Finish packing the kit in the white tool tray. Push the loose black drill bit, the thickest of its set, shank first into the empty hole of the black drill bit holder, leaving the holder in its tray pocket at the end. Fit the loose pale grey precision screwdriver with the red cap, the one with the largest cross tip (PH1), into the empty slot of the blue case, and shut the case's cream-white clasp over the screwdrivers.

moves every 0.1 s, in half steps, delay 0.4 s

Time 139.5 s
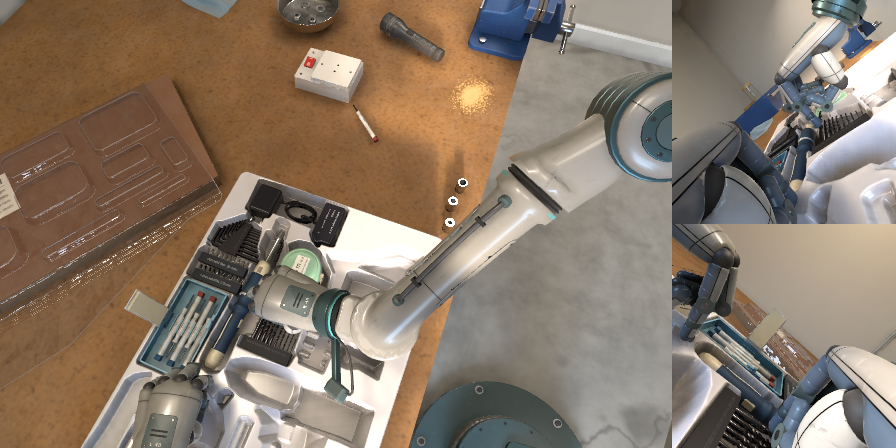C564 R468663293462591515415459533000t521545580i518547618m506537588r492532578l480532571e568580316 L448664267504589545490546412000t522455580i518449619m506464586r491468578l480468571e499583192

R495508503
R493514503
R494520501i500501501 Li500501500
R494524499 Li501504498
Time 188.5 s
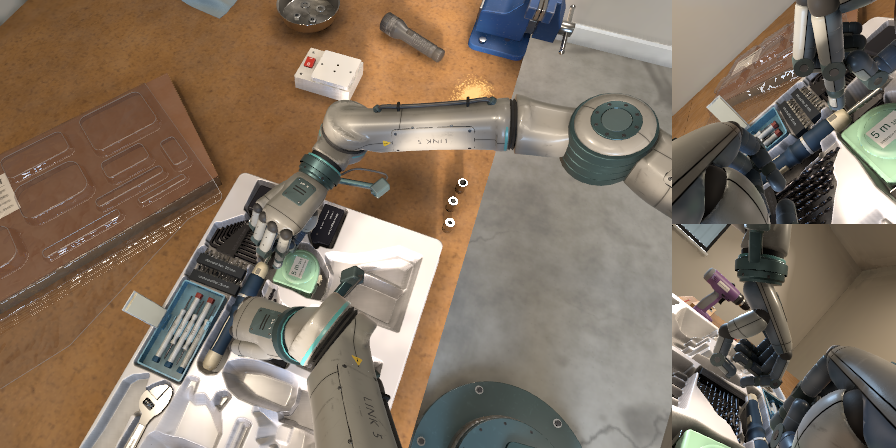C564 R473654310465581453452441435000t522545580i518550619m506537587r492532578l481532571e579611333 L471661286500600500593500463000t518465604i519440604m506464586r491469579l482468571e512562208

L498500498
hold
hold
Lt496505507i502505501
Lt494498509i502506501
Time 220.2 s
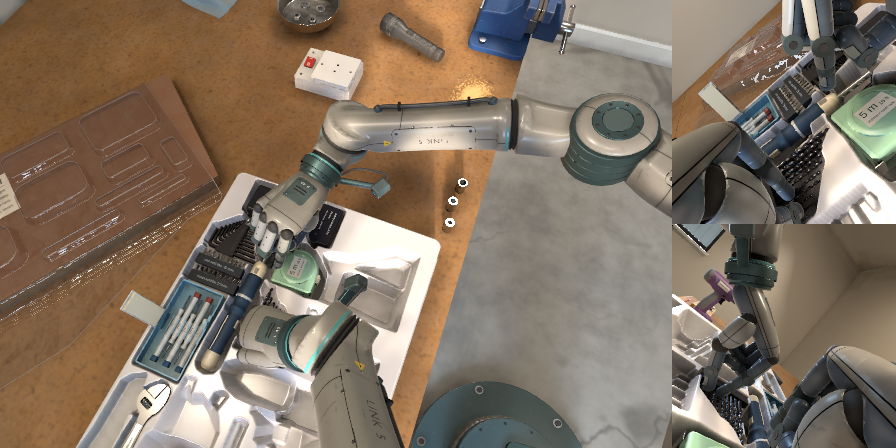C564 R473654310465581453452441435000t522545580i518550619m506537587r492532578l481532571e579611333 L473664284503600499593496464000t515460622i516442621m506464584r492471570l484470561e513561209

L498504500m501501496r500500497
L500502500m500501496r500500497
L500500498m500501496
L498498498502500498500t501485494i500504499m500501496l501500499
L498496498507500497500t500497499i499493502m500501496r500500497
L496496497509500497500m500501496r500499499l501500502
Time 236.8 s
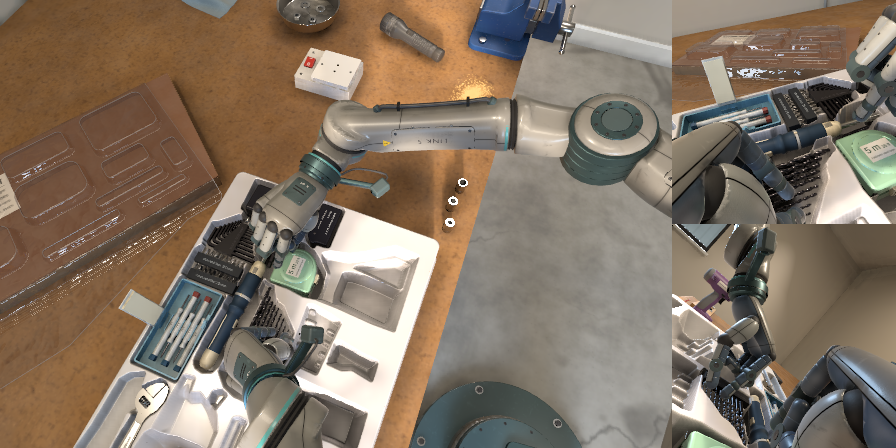C564 R473654310465581453452441435000t522545580i518550619m506537587r492532578l481532571e579611333 L472664284529587541592487464000t515464622i516441622m507464586r492469579l482467571e506566193

hold
hold
Lt500494500i501504499
L502504500
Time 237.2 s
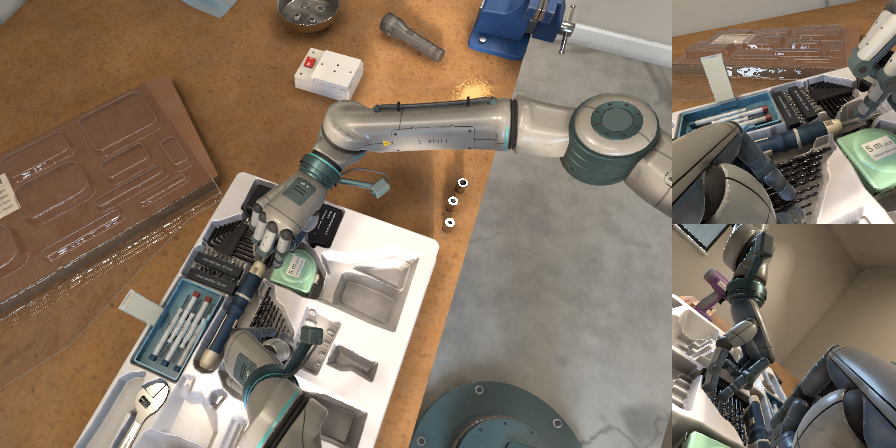C564 R473654310465581453452441435000t522545580i518550619m506537587r492532578l481532571e579611333 L472665285529586541592487464000t515464622i516441622m507464586r492469579l482467571e506567193

L502506500
Lt500497499i499500500r500500499
Lt500493497i500505499m500501498r500500497l501501499
Lt501488494i502511497m500502496r500501496l501501496
Lt501485493i502514495m500502496r500501496l502501496
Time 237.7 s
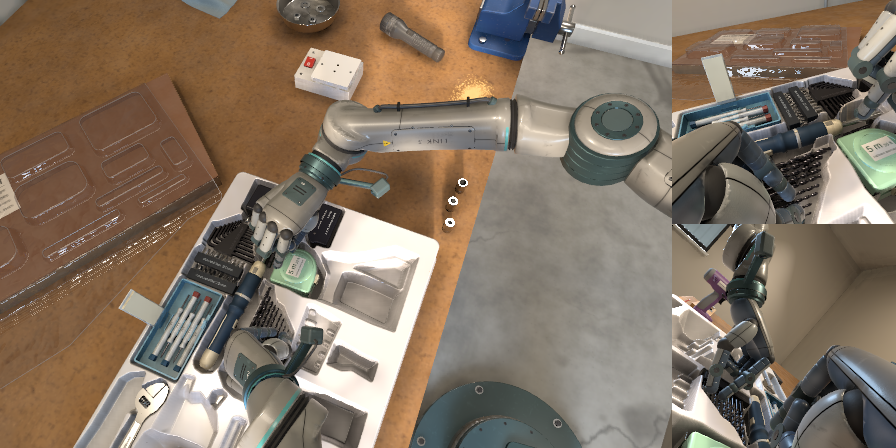C564 R473654310465581453452441435000t522545580i518550619m506537587r492532578l481532571e579611333 L472665285528586541592487464000t516462623i517443621m507463587r492469579l482467571e506567192

Lm500502496r500501496l502501496
Lm500502496r500501496l502500496
Lm500502496r500501496l501501496
Lm500501496r500501496l501501496
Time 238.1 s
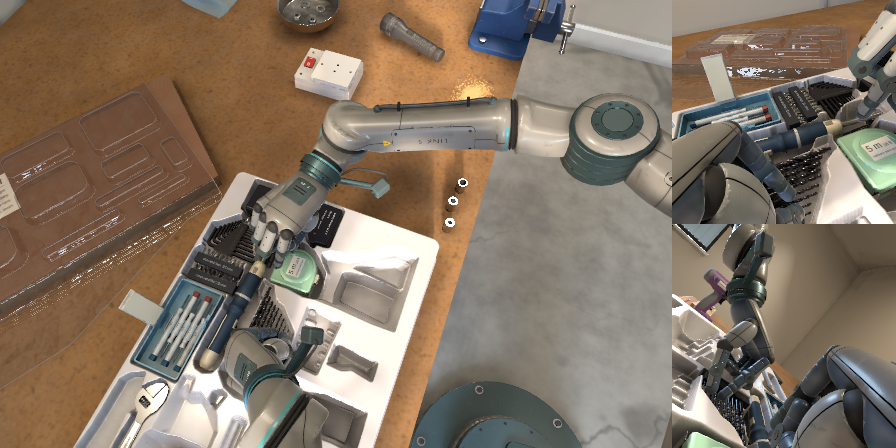C564 R473654310465581453452441435000t522545580i518550619m506537587r492532578l481532571e579611333 L472665285528586541592487464000t516462622i517443621m507464585r492469576l482468568e506567192

Lm500501496r500501496l501501496
Lm500501496r500501496
Lm500501496r500501496l500500498
Lm500501496r500501496
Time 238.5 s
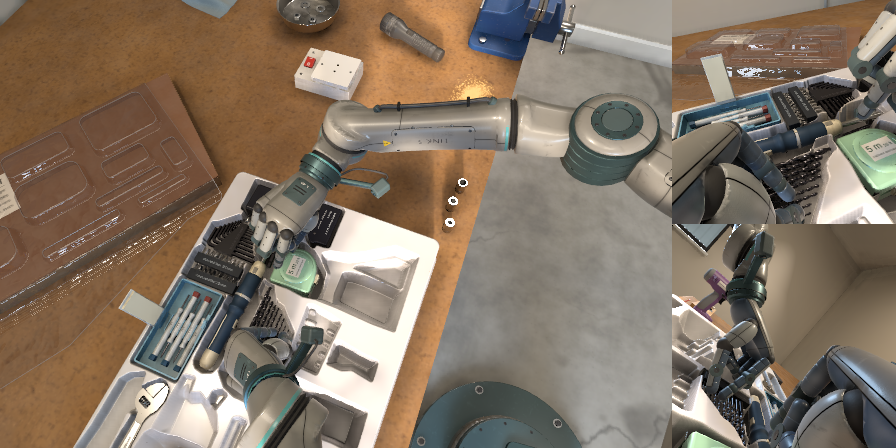C564 R473654310465581453452441435000t522545580i518550619m506537587r492532578l481532571e579611333 L472665285528586541592487464000t515462622i517443621m506466581r492470572l483469563e506567192

Lm500501496r500500496l500499499
Lm501501496l500499499
Lm501500496
Lr500500497
Lm500500498l501500500
Lr500499498
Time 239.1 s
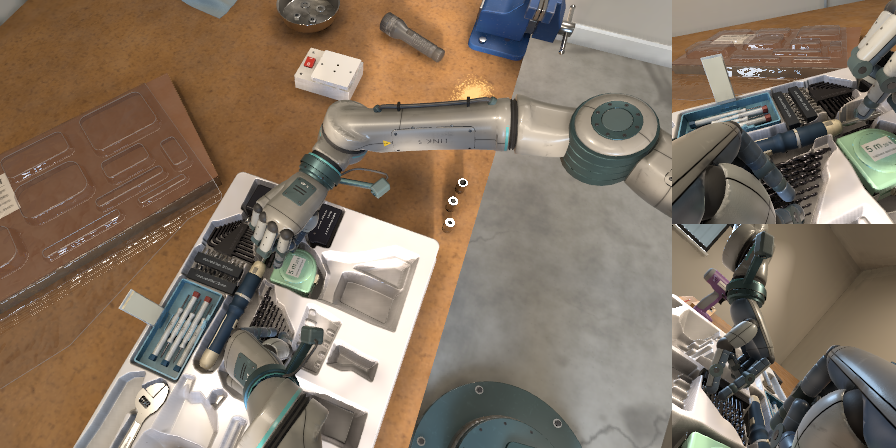C564 R473654310465581453452441435000t522545580i518550619m506537587r492532578l481532571e579611333 L472665285528586541592487464000t515462622i517443621m506467575r492472566l483470558e506567192

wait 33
L500504498
L500502500
hold
L500500500i502513496
hold
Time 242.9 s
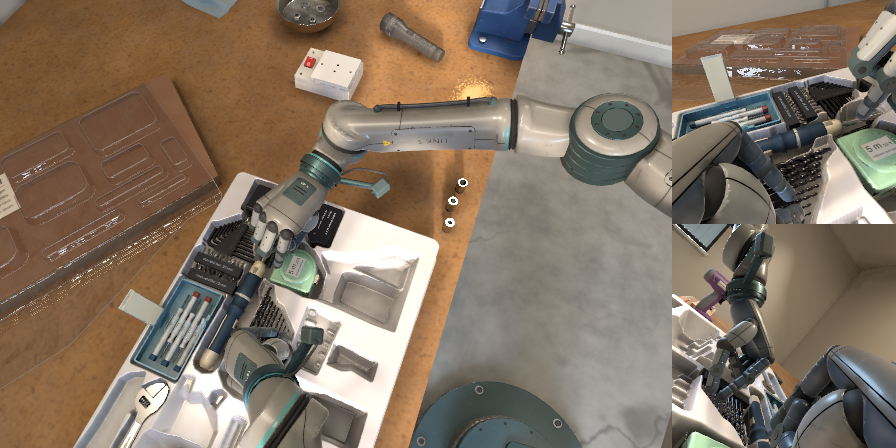C564 R473654310465581453452441435000t522545580i518550619m506537587r492532578l481532571e579611333 L472665285528586542592487464000t515462622i517443621m507468570r493471564l483469556e506567192

L500498498
hold
L500496500
hold
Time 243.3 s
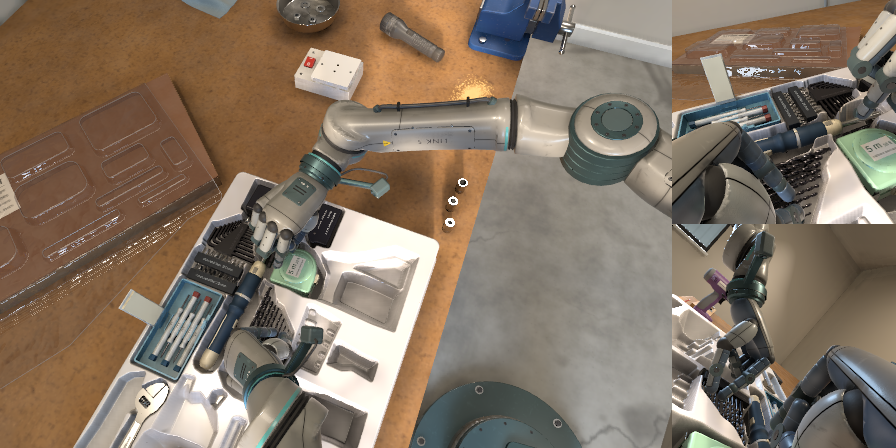C564 R473654310465581453452441435000t522545580i518550619m506537587r492532578l481532571e579611333 L472665285529587541592487464000t515462622i517443621m507468570r493471564l483469556e506567193

hold
hold
L500500500500500498500
L500500500502500498500
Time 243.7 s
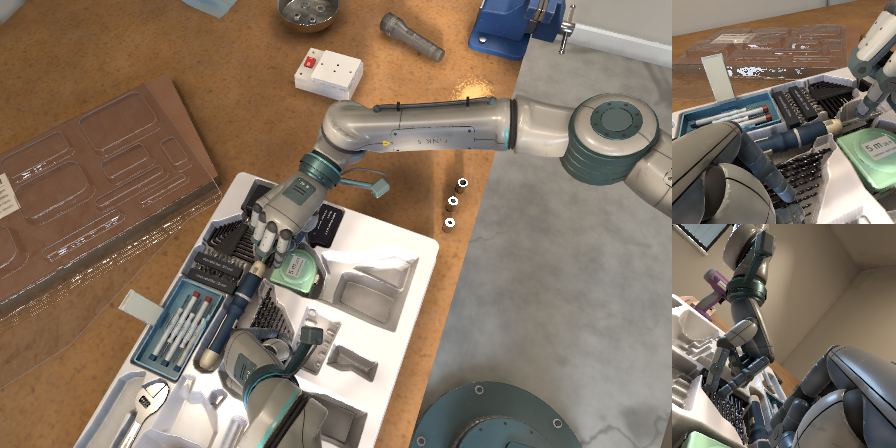C564 R473654310465581453452441435000t522545580i518550619m506537587r492532578l481532571e579611333 L472664284529587541592486464000t515462622i517444621m507468570r493471564l483469556e506566193

L500498498504500499500
L500498498507500497500
L500498498509500497500
L500498498509500497500
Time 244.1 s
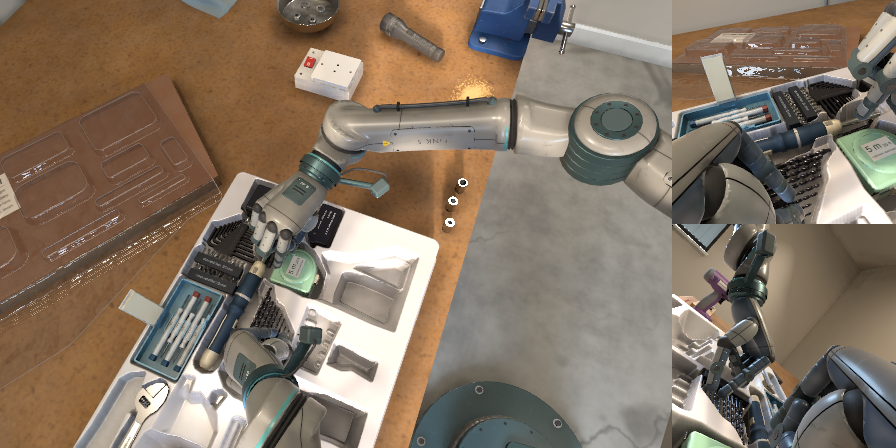C564 R473654310465581453452441435000t522545580i518550619m506537587r492532578l481532571e579611333 L472664284529586541592486464000t515462622i517444621m507468570r493471564l483469556e506566193

L500498498507500497500
L500498498507500497500
L500498498509500497500
L498498498509500497500
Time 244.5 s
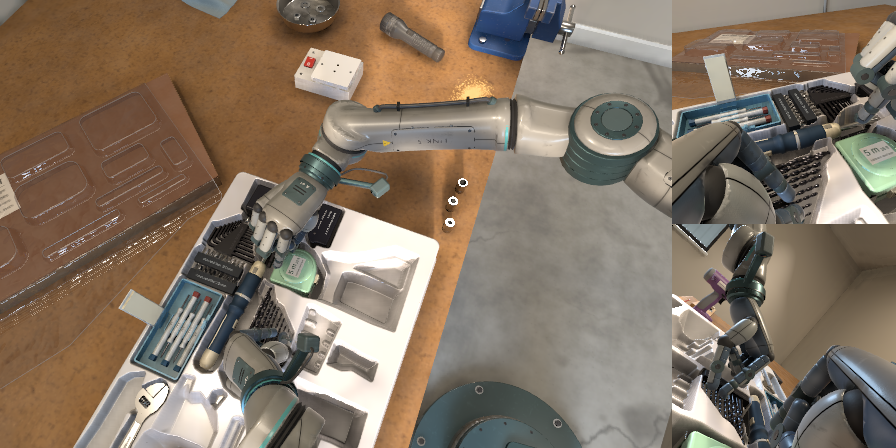C564 R473654310465581453452441435000t522545580i518550619m506537587r492532578l481532571e579611333 L472664284531583546592486463000t515462622i517444621m507468570r493471564l483469556e505568190

hold
hold
hold
L500498500
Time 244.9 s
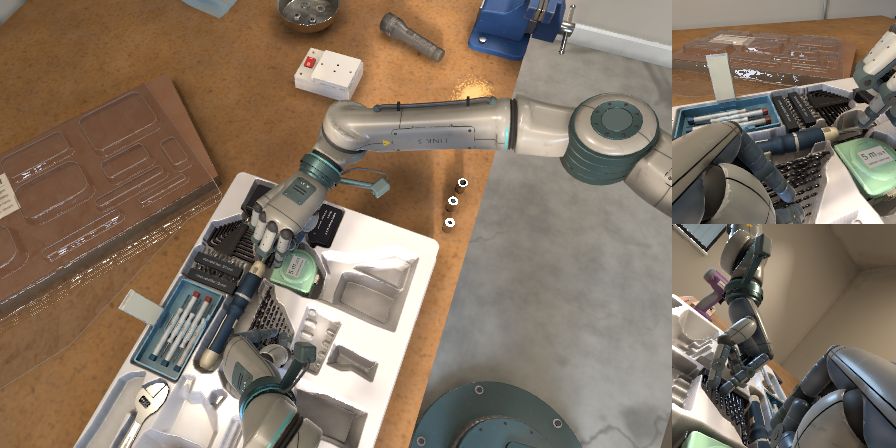C564 R473654310465581453452441435000t522545580i518550619m506537587r492532578l481532571e579611333 L472663284533580550592486463000t515462622i517444621m507468570r493471564l483469556e503571185

hold
L500498500504500499500
L500498500507500497500
L500498498507500497500
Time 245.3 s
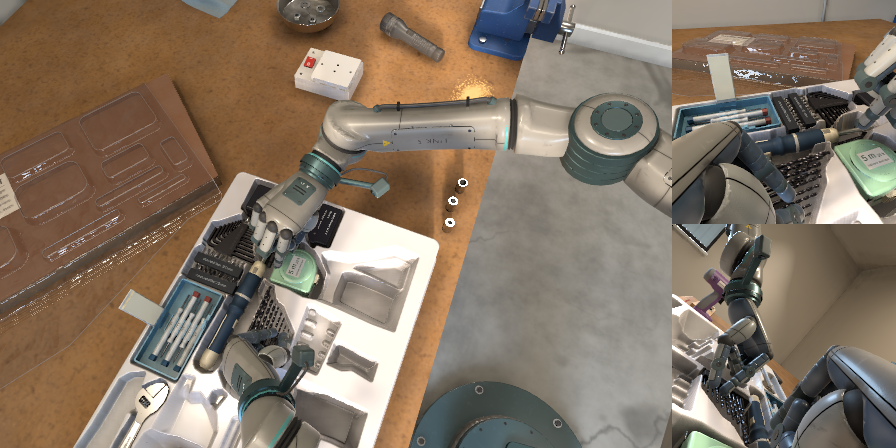C564 R473654310465581453452441435000t522545580i518550619m506537587r492532578l481532571e579611333 L472663284533579551592486462000t515462622i517444621m507468570r493471564l483469556e503572184

L500498498507500497500
L498498498509500497500
L498498498509500497500
hold
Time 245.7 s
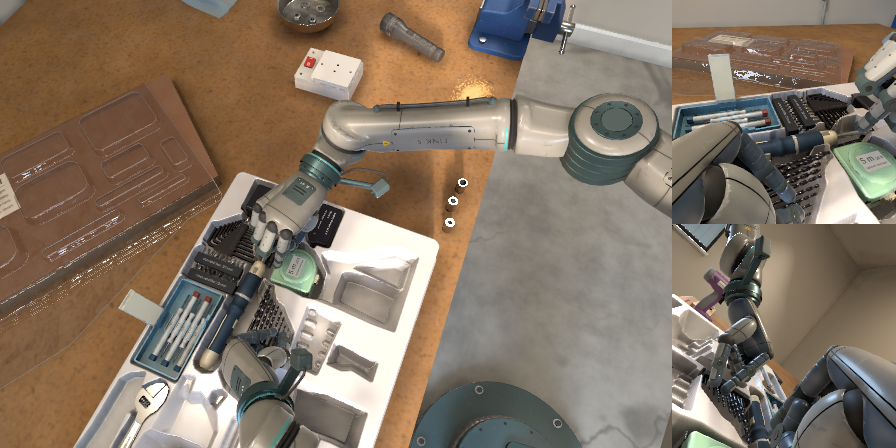C564 R473654310465581453452441435000t522545580i518550619m506537587r492532578l481532571e579611333 L472663284534577554591486462000t515462622i517444621m507468570r493471564l483469556e503573183

hold
hold
hold
hold
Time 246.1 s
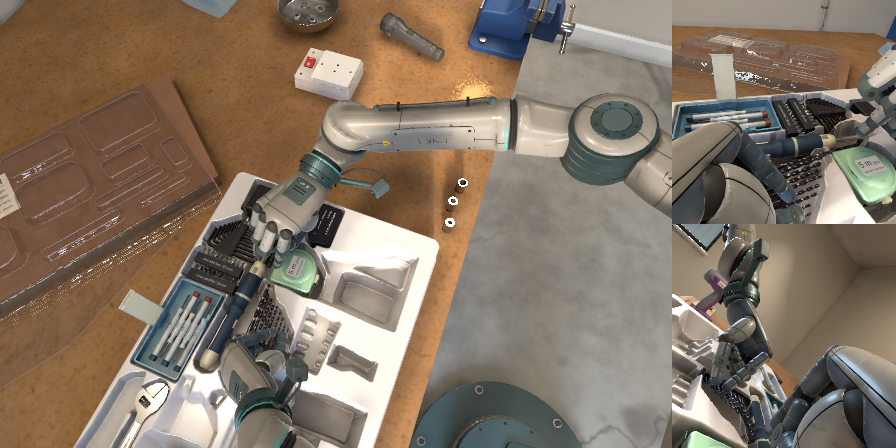C564 R473654310465581453452441435000t522545580i518550619m506537587r492532578l481532571e579611333 L472662284535573558591486461000t515462622i517444621m507468570r493471564l483469556e502577179

R496516497496498501500
R493530495493496503500
R489534492493494505500
R491530493495494505500
R493522491497496504500
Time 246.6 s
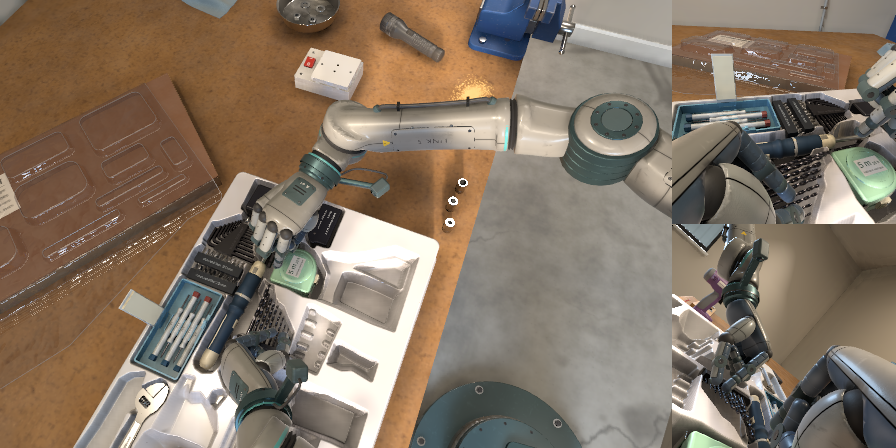C564 R473654310465581453452441435000t522545580i518550619m506537587r492532578l481532571e579611333 L472662284536573558591486461000t515462622i517444621m507468570r493471564l483469556e502577178

R495514493498498502500
R497508495
hold
hold
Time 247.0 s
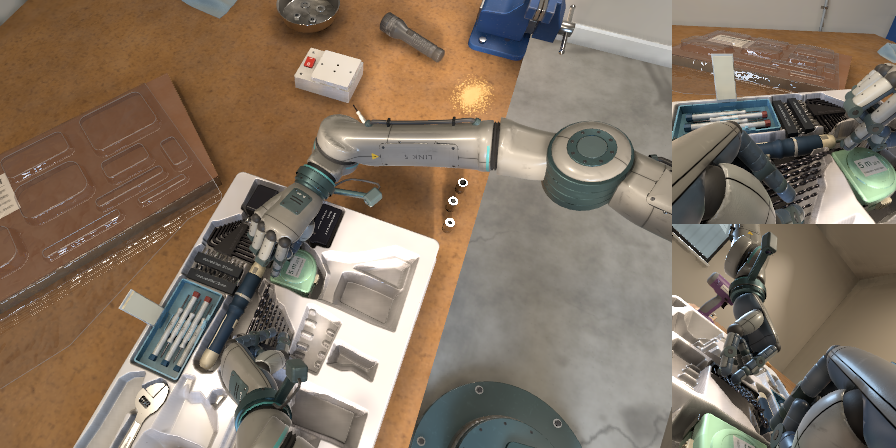C564 R471661308465577447457437436000t522545580i518550619m506537587r492532578l481532571e574617326 L472662284536573558591486461000t515462622i517444621m507468570r493471564l483469556e502577178

hold
hold
hold
hold
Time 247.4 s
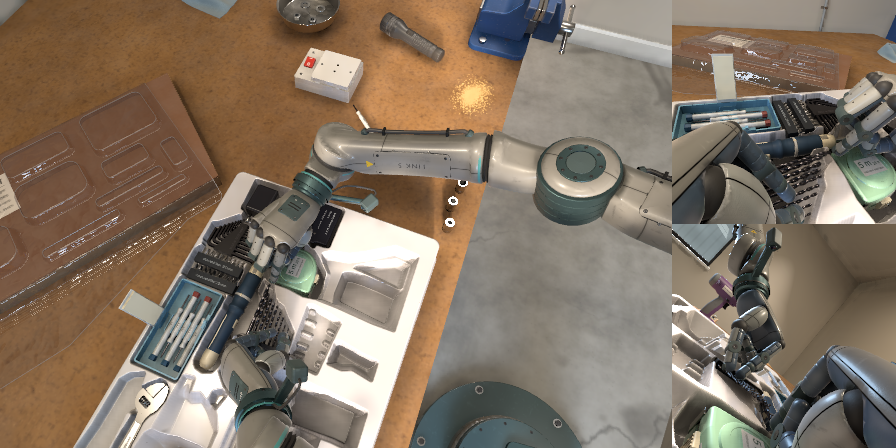C564 R470663307465577446458436436000t522545580i518550619m506537587r492532578l481532571e572619323 L472662284536573558591486461000t515462622i517444621m507468570r493471564l483469556e502577178

hold
R500498498
R499498496
R497500493
R497500493
R499500494
R499500496
R498500498
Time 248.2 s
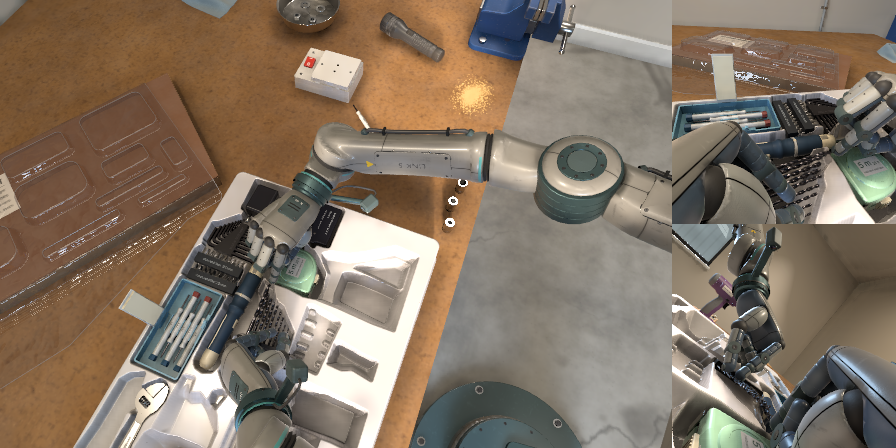C564 R470662306464577446458436436000t522545580i518550619m506537587r492532578l481532571e572619324 L472662284536573558591486461000t515462622i517444621m507468570r493471564l483469556e502577178

hold
hold
hold
R501500504
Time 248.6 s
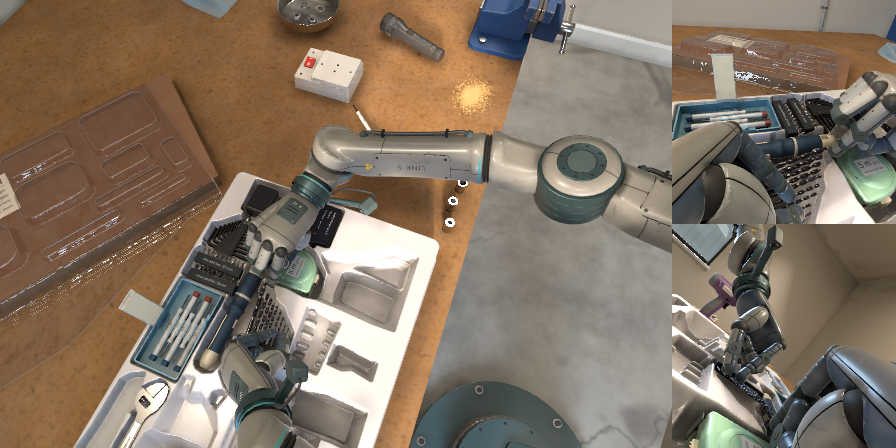C564 R470662305465577446458436436000t522545580i518549619m506537587r492532578l481532571e572619323 L472662284536573558591486461000t515462622i517444621m507468570r493471564l483469556e502577178

R503500507
R501498506
R501498506
R499498504
R500500502
hold
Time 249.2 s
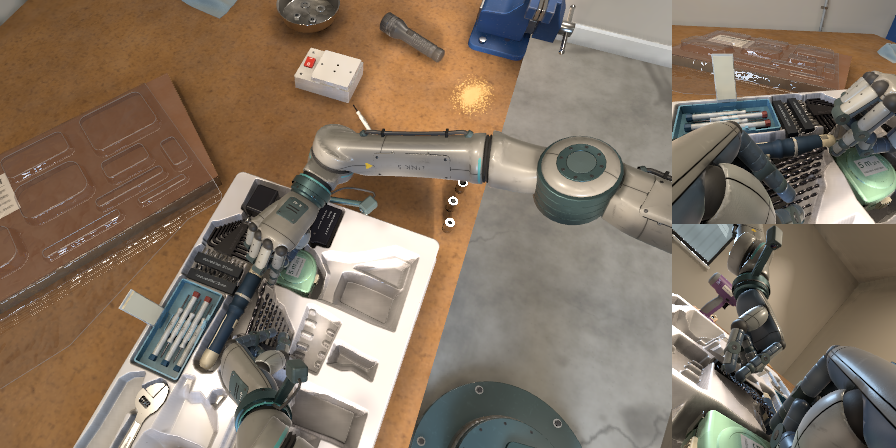C564 R470662306464577446458436436000t522545580i518550619m506537587r492532578l481532571e572619323 L472662284536573558591486461000t515462622i517444621m507468570r493471564l483469556e502577178

hold
R498498500
R494498497
R495498493
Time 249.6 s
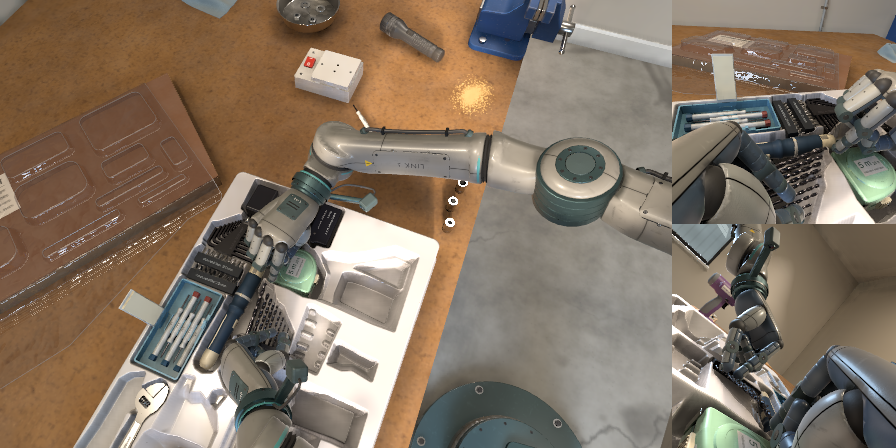C564 R470662307465577446458436436000t522545580i518550619m506537587r492532578l481532571e571619323 L472662284536573558591486461000t515462622i517444621m507468570r493471564l483469556e502577178

R495500491
R495500491
R496500489
hold
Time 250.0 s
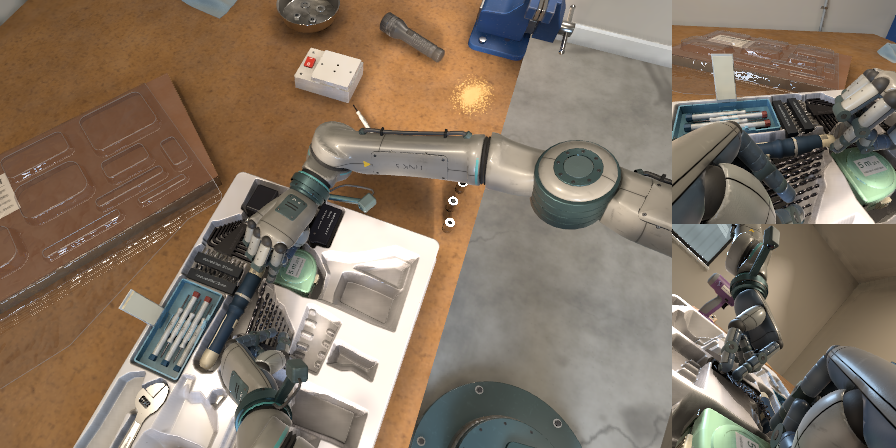C564 R469662306465576446458436436000t522545580i518550619m506537587r492532578l481532571e570619322 L472662284536573558591486461000t515462622i517444621m507468570r493471564l483469556e502577178

hold
hold
R502500511
R505502519
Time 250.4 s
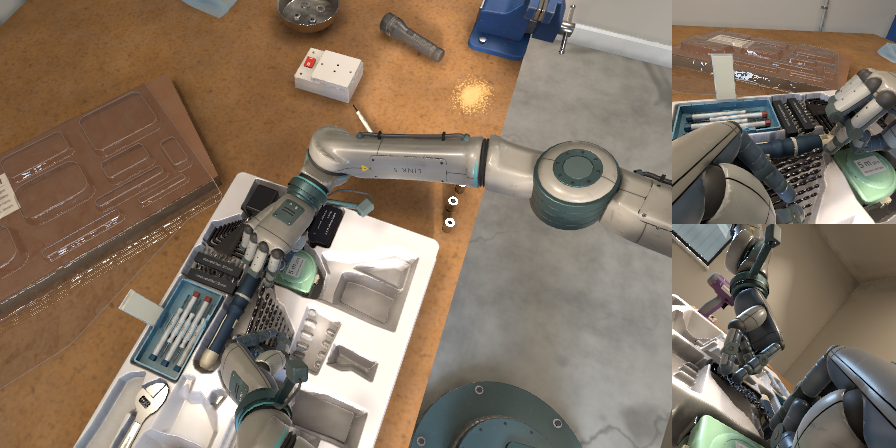C564 R468662304465577446458436436000t522545580i518549619m506537587r492532578l481532571e570619321 L472662284536573558591486461000t515462622i517444621m507468570r493471564l483469556e502577178

R503504519
R500506512
R499506504
R498504498
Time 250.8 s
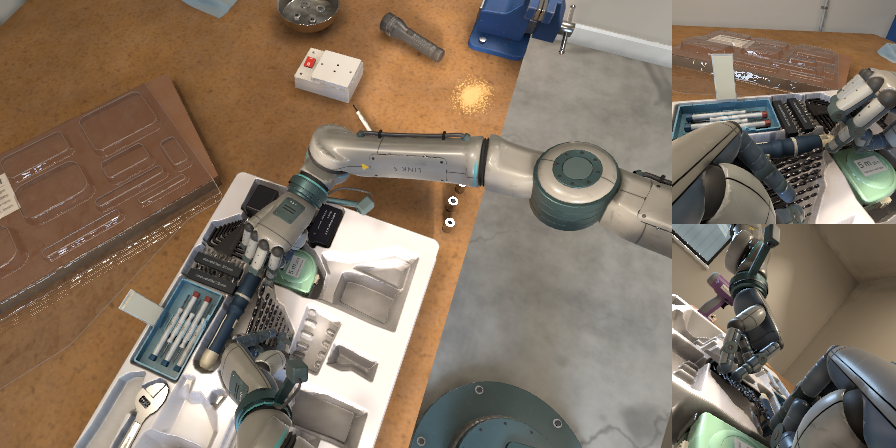C564 R469662306464577446458436436000t522545580i518550619m506537587r492532578l481532571e570619321 L472662284536573558591486461000t515462622i517444621m507468570r493471564l483469556e502577178

R497502495
R495502491
R496500489
R496500489
